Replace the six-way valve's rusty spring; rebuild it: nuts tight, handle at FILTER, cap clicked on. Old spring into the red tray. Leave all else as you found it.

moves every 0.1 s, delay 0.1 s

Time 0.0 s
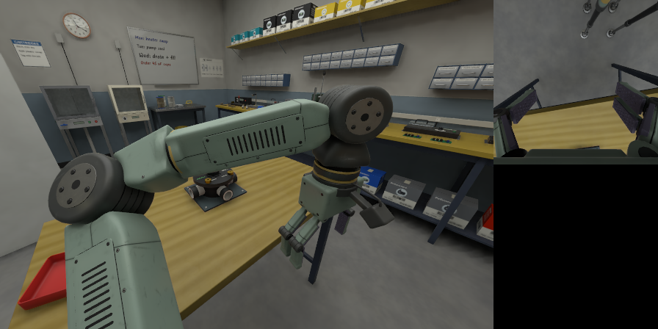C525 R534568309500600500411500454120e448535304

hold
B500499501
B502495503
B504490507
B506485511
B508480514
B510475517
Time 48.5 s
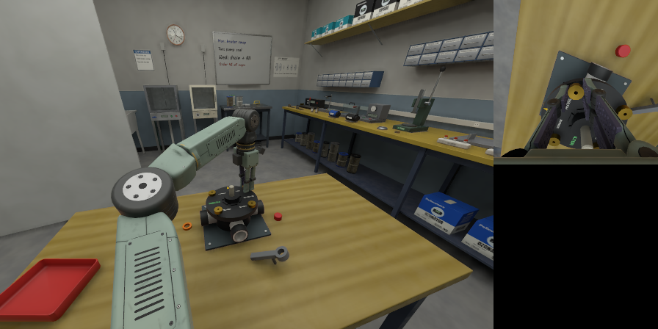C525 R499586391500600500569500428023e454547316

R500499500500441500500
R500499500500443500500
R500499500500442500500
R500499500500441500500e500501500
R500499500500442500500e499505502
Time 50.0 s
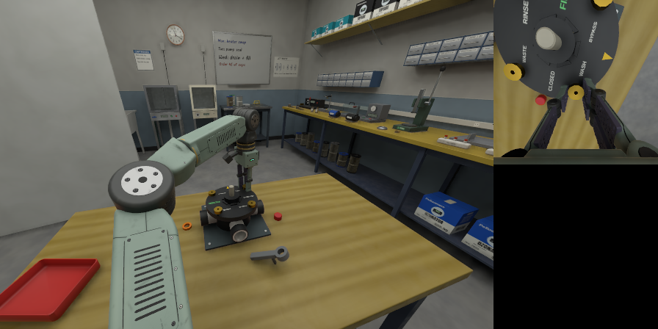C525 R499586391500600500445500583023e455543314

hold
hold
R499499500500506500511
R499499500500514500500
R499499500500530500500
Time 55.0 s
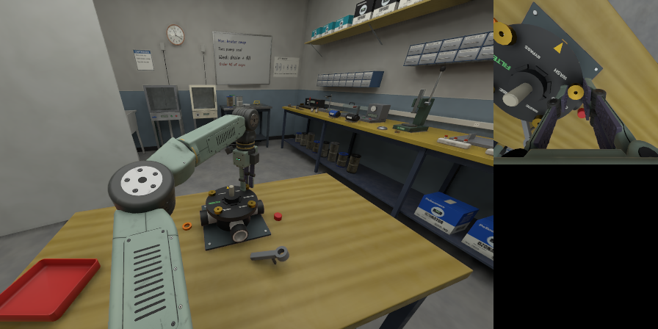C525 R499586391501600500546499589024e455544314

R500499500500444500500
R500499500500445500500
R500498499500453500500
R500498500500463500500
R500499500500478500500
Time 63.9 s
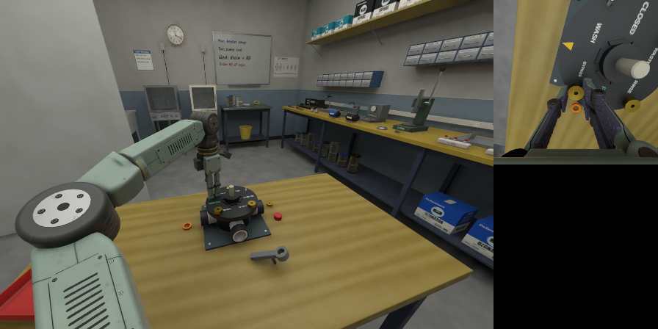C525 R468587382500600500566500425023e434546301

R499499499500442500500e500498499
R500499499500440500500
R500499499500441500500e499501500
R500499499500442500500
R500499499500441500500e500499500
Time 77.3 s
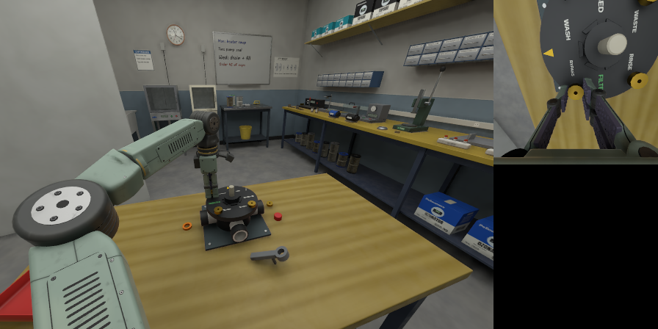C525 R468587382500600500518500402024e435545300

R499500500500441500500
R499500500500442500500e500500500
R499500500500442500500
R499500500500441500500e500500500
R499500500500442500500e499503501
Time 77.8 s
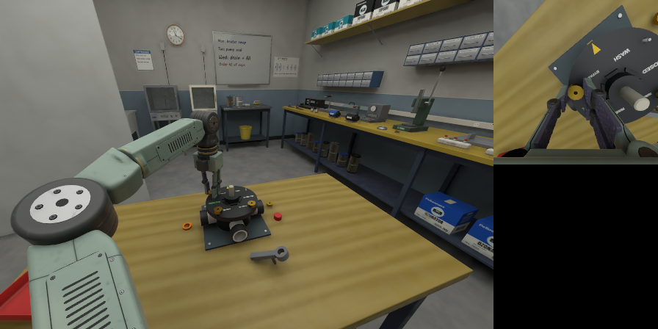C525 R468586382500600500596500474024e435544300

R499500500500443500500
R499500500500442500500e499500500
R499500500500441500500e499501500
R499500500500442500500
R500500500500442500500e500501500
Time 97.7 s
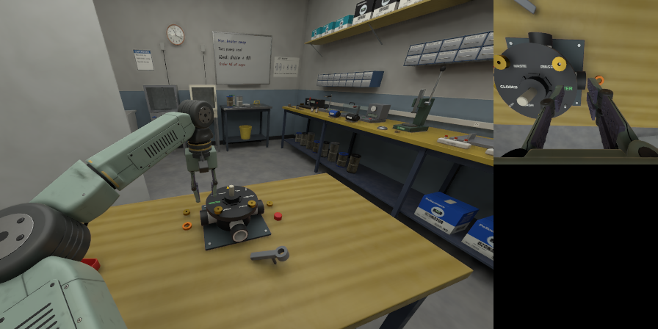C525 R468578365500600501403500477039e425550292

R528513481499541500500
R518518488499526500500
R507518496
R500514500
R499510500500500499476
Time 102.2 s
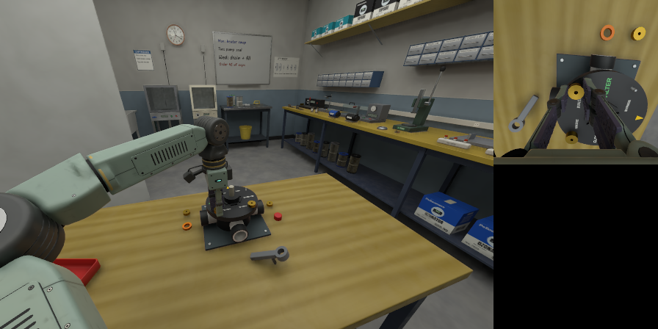C525 R477587358500600500463500593023e425541286

hold
R500500500500506500511
R500500500500514500500
R499500500500531500500
R500500500500546500500
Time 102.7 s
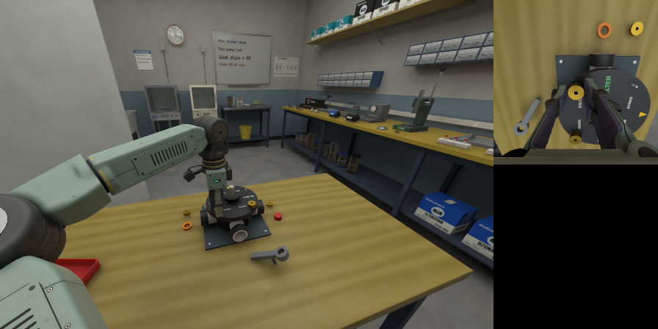C525 R477587358500600500476500597032e425542286

R500500500500554500500e494522510
R500500500500555500500
R500501500500556500500
R500501500500557500500
R500500500500556500500e499505502
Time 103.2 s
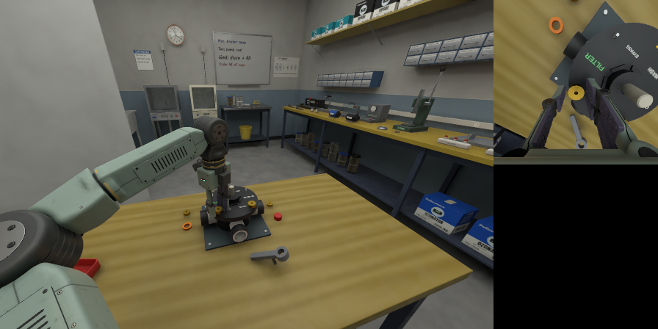C525 R477587358500600500558500581035e423552291

R500500500500557500500
R500499500500555500500e500497498
R500500501500557500500
R499500501500555500500e500498498
R500501500500555500500e500499499
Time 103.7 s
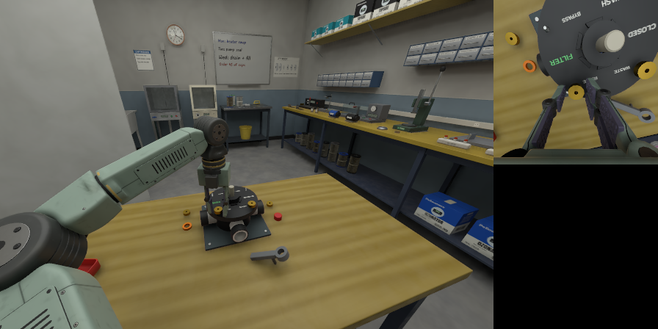C525 R477587358500600500599500486035e423554292

R500500500500556500500e500500500
R500500500500556500500e500499499
R500500500500556500500
R500500500500556500500e500498499
R501500500500556500500e500500500
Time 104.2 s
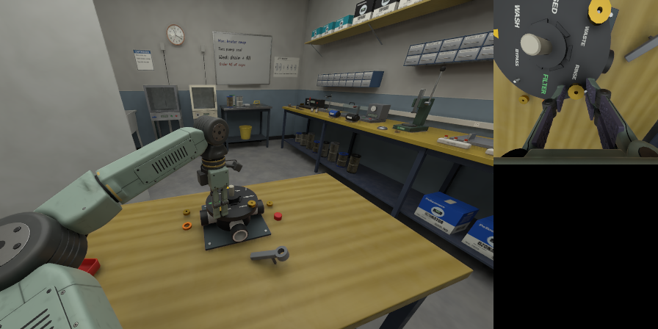C525 R477587358500600500551500414035e423553292

R500500500500557500500e500494497
R500500500500556500500
R500499500500556500500e500499499
R501500500500557500500e500501500
R500500500500556500500e500500500
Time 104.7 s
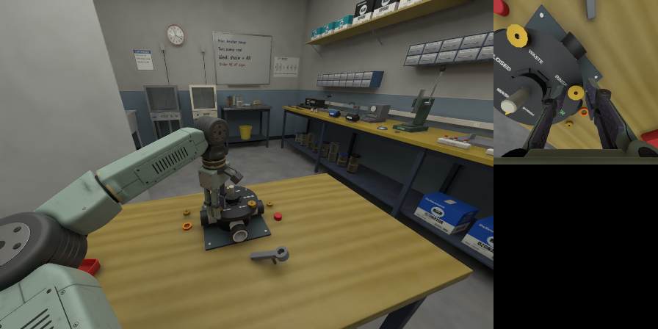C525 R477587358500600500455500411035e423554292

R500500500500557500500e500498499
R500500500500556500500
R500500500500557500500e500498499
R500500500500556500500
R500500499500548500500e500504502
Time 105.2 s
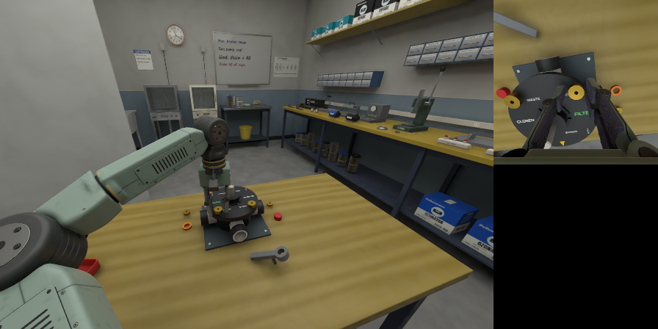C525 R477587358500600500400500499035e423554292

R500500500500537500484
R500500500500517500500
R500500500500495500500
R500500500500470500500
R500500500499452500500
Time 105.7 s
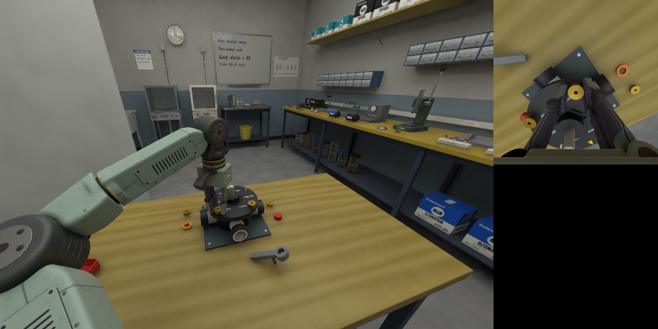C525 R477586358500600500405500530024e423555292

R500500500500444500500
R500500500500443500494
R500500500500442500500e504478490
R500500500499443500500
R500500500500442500500e502492496
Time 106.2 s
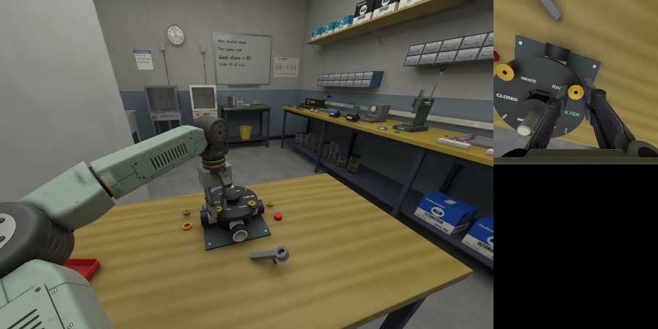C525 R477587359500600500416500445024e424547288

R500500500500442500500e499504501
R500500500500441500500e500503502
R500500500500441500500e500501501
R500500500500441500500e500499500
R500500500500442500500e500500500
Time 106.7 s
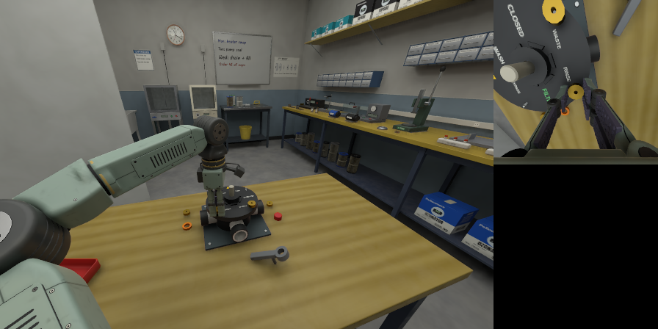C525 R477586358500600500514500401024e424545287

R500500500500441500500e501498499
R500500500500443500500e501500501
R500500500500442500500e500499500
R500500501500442500500e499503502
R500500501500442500500e501498500
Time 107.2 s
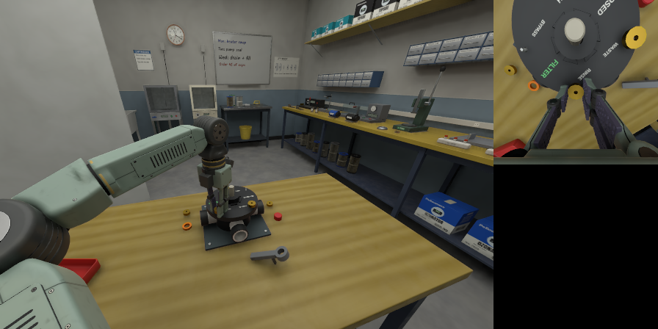C525 R477586358500600500587500452024e424544287

R500500501500442500500e500501501
R500500500500441500500e501497498
R500500500500441500500e500501500
R499500500500443500500e500501500
R499500500500443500500e499503501
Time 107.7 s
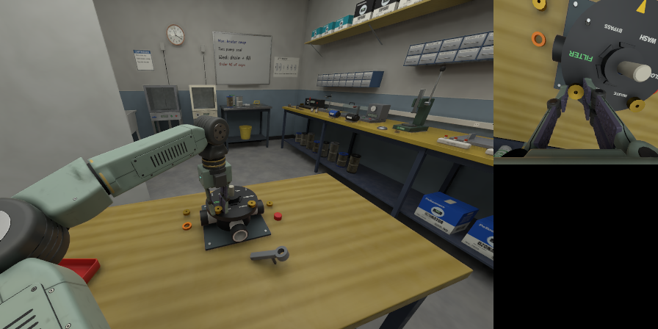C525 R477586358500600500581500558024e425544287

R499500500500441500500e500499499
R500500500500442500500e499500500
R499500500500442500500
R499500500500443500500e500499499
R499500500500450500500e500500499
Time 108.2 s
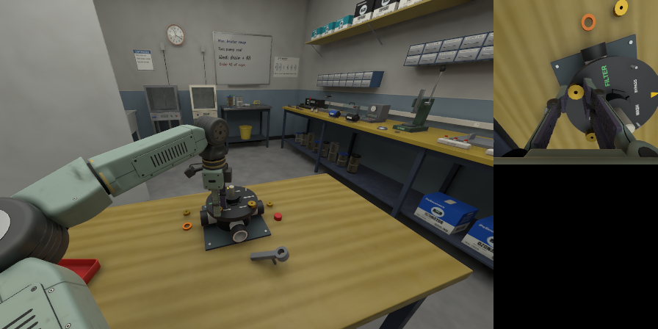C525 R477587358500600500492500600024e425544287

R499500500500460500500
R499500499500477500500
hold
hold
hold
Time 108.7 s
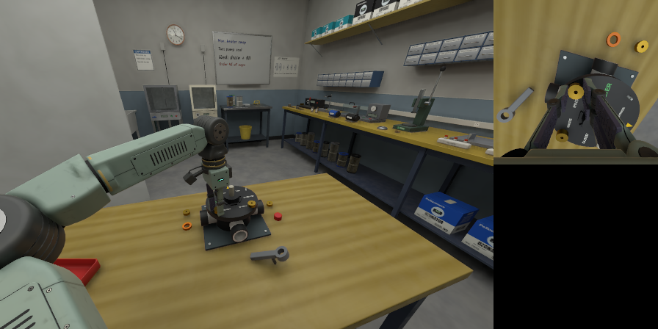C525 R477586358500600500448500585024e425542286

R500500500500500500500
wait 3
R499500499500506500511
R499500499500514500500
R499500499500532500500
R500500500500548500500
R501501500500557500500
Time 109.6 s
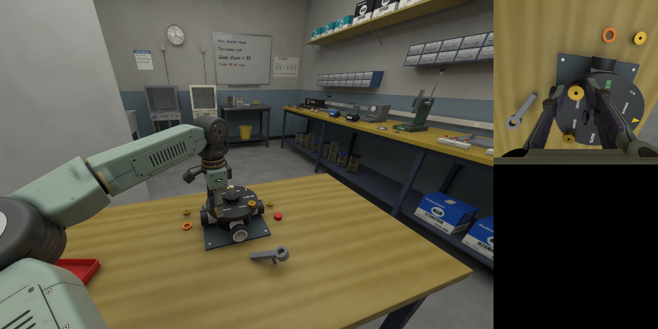C525 R477586358500600500467500594035e424544287

R500501501500558501500e497522512
R500500500500557501500
R500500500500557500500e499510505
R500500500500557500500e499503501
R500500500500557500500e500503502
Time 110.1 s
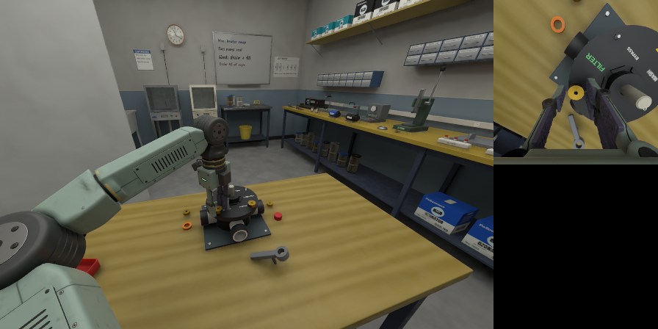C525 R477586358500600500563500577035e423553291

R500500500500559500500e500500500
R500500501500557500500e500500500
R499499500500558500500e500496498
R500500500500559500500
R500500500500559500500e500499499
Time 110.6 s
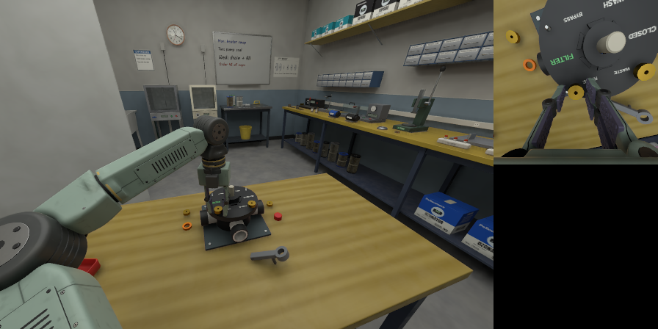C525 R477586358500600500600500498035e423553292

R501501501500558500500e500501500
R500500500500558500500e500495497
R500500500500557500500
R500500500500557500500e500499499
R500500500500559500500e500500500
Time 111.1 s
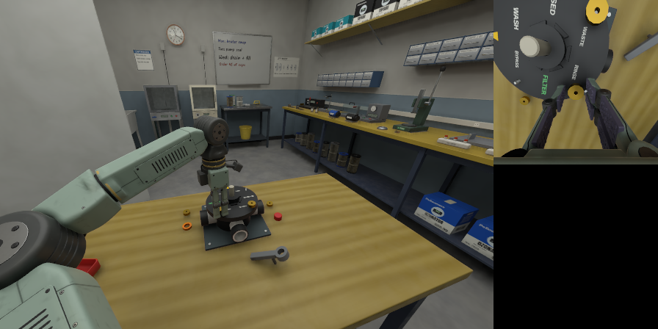C525 R477587358500600500540500408035e423553292

R500499500500559500500e500501500
R500500500500559500500e500500500
R500501500500558500500e500500500
R500500500500558500500e500497498
R501500500500557500500
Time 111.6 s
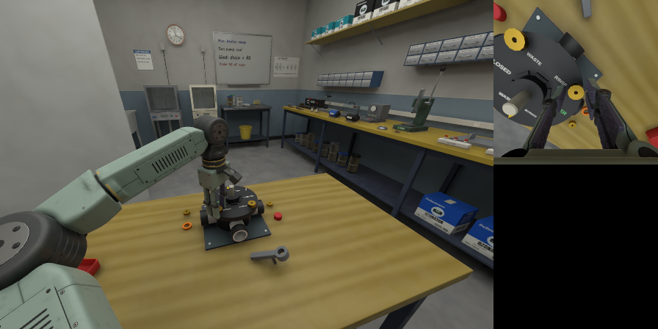C525 R477586358500600500450500414035e423553292

R500500500500558500500e500498499
R500500500500558500500
R500499499500557500500e499506503
R501500500500548500500
R500501500500538500484e500497498
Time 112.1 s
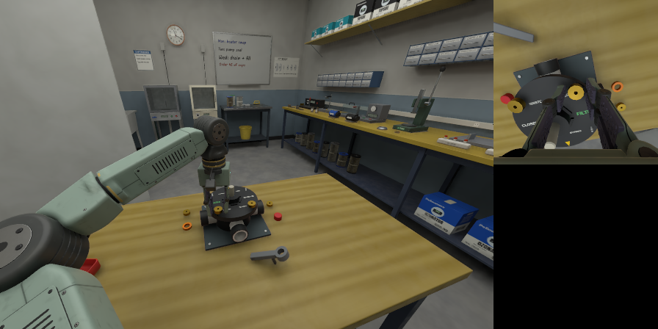C525 R477586358500600500400500508035e423555293

R500500500500517500500
R499499500500495500500e501488494
R500500500500470500500e502487494
R500500500500452500500
R500500500500444500500
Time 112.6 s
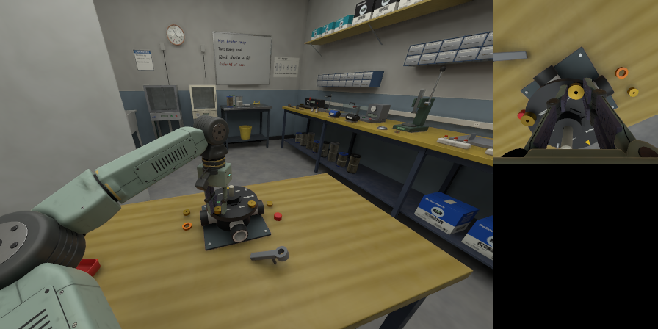C525 R477586358500600500403500522024e423552291

R500500500500442500494
R500500500500442500500e503487494
R500500500499441500500e502492497
R500500500499442500500e501498500
R500500500500443500500e500499499
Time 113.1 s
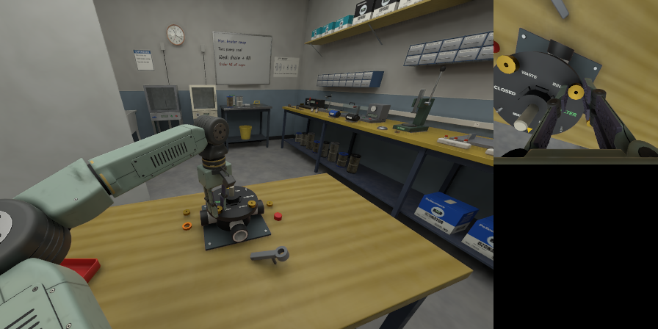C525 R477586359500600500423500436024e425544287

R500500500500443500500e499504501
R500500500500442500500e500499499
R500500500500442500500e500501501
R500500500500443500500e500497498
R500500500500442500500e500501501
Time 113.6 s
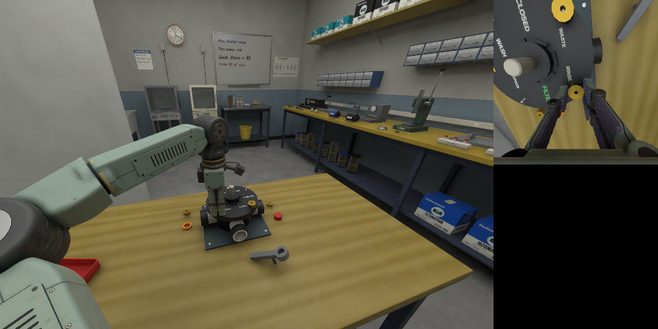C525 R477586359500600500524500403024e425544287

R500500500500441500500e500500500
R500500500500442500500e499503501
R500500500500443500500e500499500
R500500500500441500500e500501501
R500500500500441500500e501498499
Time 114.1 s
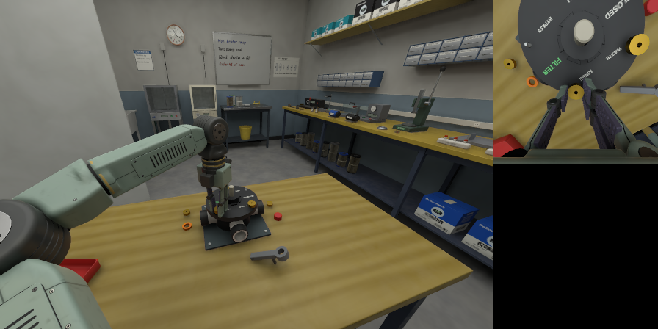C525 R477586358500600500595500470024e424545287

R500500500500441500500e500500500
R500500500500441500500e501498500
R500500500500442500500e500500500
R500500500500441500500e500502501
R500500500500442500500e500501501
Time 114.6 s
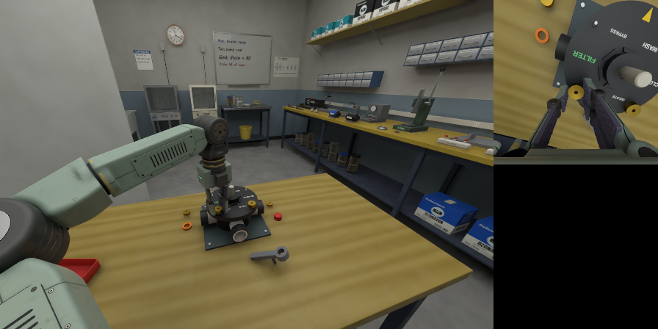C525 R477586358500600500574500567024e425544287

R500500500500441500500e500501501
R500500500500442500500e500498499
R500500500500444500500
R500500500500451500500
R500500500500462500500
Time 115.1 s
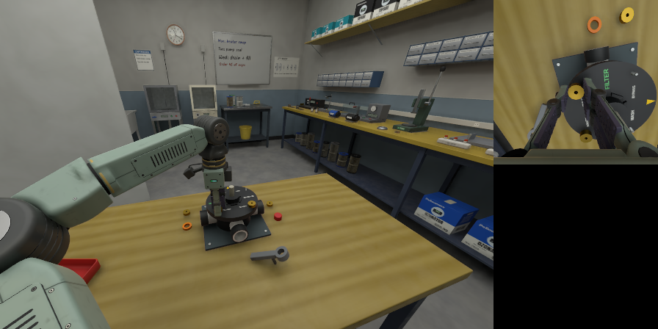C525 R477586358500600500482500598024e425543287

R499500500500477500500
hold
hold
R500500500500500500500
hold
R500500500500501500511
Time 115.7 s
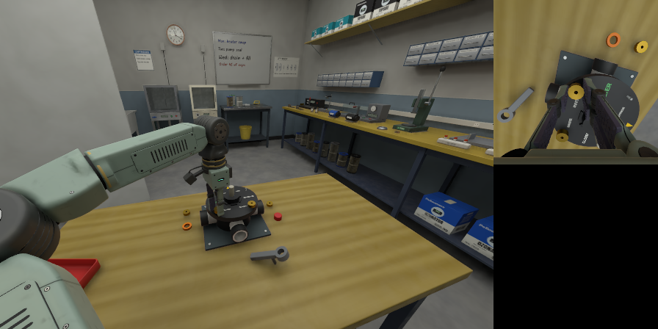C525 R477586358500600500448500585024e426539285

R499500500500506500500
R499500500500514500500e497508503
R500500500500530500500
R500501500500547500500
R500500500500556500500
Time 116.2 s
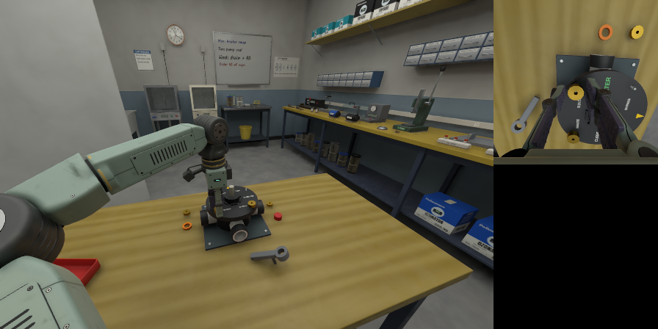C525 R477586358500600500476500597035e425541286

R500500500500557500500e495522511
R500500500500559500500
R500501500500558500500
R500500500500558500500e499510506
R501500500500558500500e500504503
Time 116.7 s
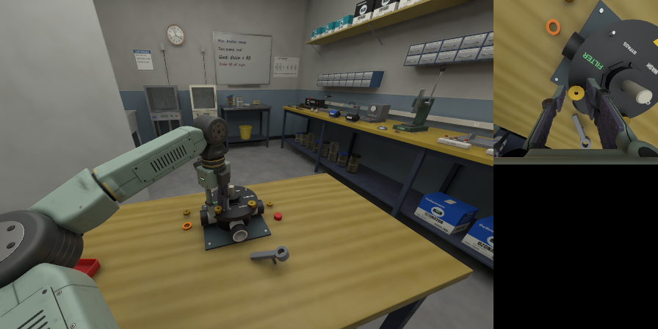C525 R477586358500600500563500578035e423552291

R500500500500557500500e500503502
R500500500500557500500e500500500
R500500500500558500500e500500500
R500500500501557500500e500497498
R500500500500558500500
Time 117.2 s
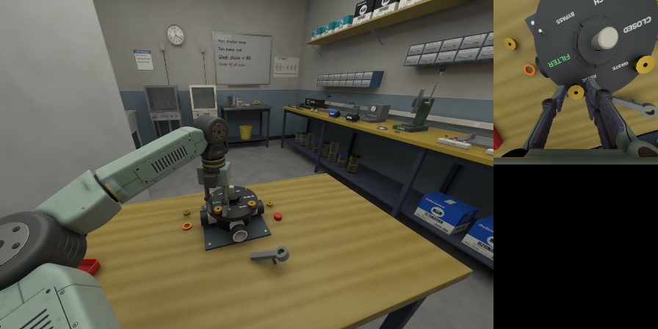C525 R477586358500600500599500487035e423553292

R500500500500558500500e501498500
R500500501500558500500
R500500500501558500500e500498499
R500500500500557500500e500500500
R500500500500557500500e501496499
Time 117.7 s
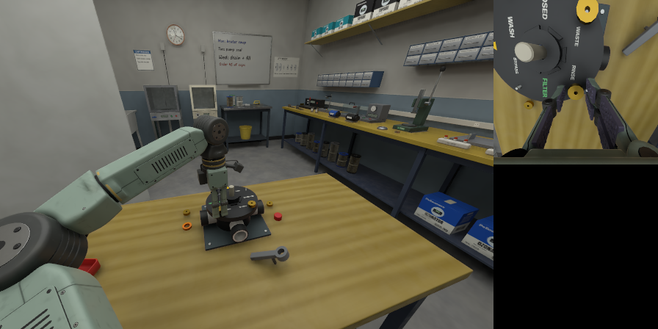C525 R477586358500600500530500405035e423554292

R500500500500557500500e500500500
R500500500500559500500e500502501
R500500500500557500500e500499499
R501500500500557500500
R500500500500557500500e500499499
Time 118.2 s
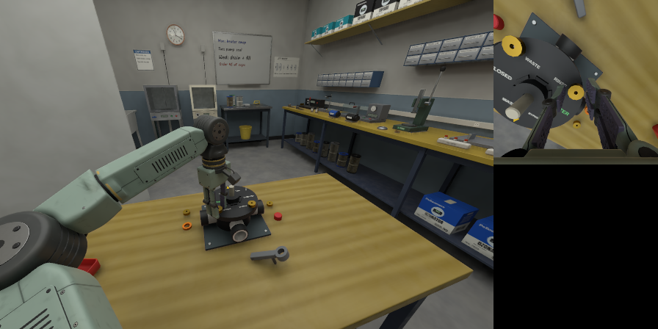C525 R477586358500600500435500424035e423553292

R500501500500558500500e500500500
R500500500500558500500e500495497
R501500499500557500500e500500500
R500500500500550500500
R500500500500538500484
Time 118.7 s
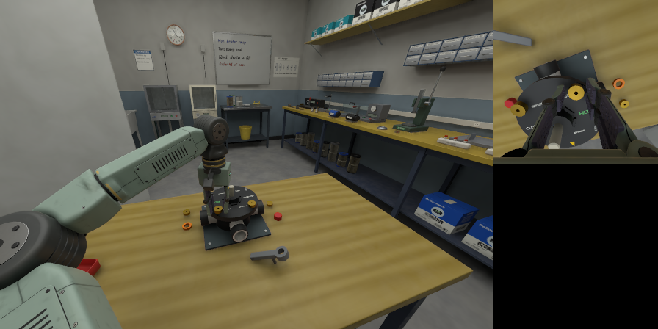C525 R477586358500600500401500515035e423553292

R500500500500516500500
R500500500500495500500
R500500500500471500500
R500500500500453500500
R500500500500443500500
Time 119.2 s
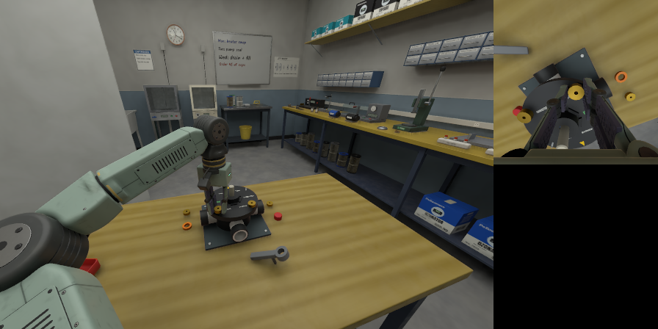C525 R477586358500600500401500512024e423554292

R500500500500442500494
R500500500500442500500e505477490
R500500500500442500500e503485493
R499500500500442500500e502493497
R499500500499441500500e501500501
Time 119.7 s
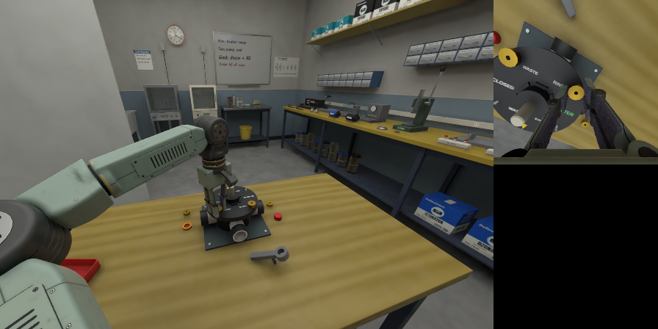C525 R477586359500600501438500422024e424545288

R500500500499442500500e501498500
R500500500500443500500e500500500
R500500500500442500500e500498499
R500500500500442500500e500500500
R500500500500442500500e500499499
